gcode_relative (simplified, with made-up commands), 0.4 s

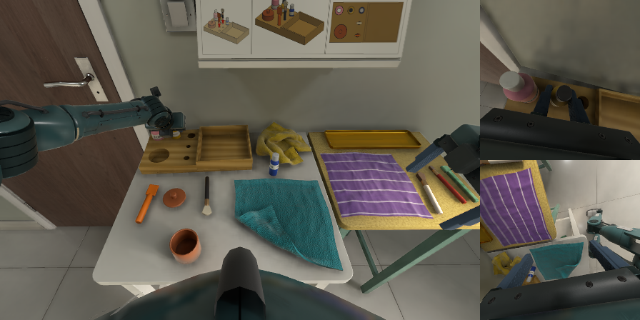R 348 -354 206, 9 17 -98, -100 0 -9, 110. L 723 230 65, 64 3 -77, 5 -100 0, 30. Base. Head 0 46. Camera 110 0 538, 70 0 -72, 0 -100 0

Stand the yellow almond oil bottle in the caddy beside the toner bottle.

T2 G91 G1 X0.1 Y0.1 Z-4.7 A0.0 B0.0 C0.0 S26.0
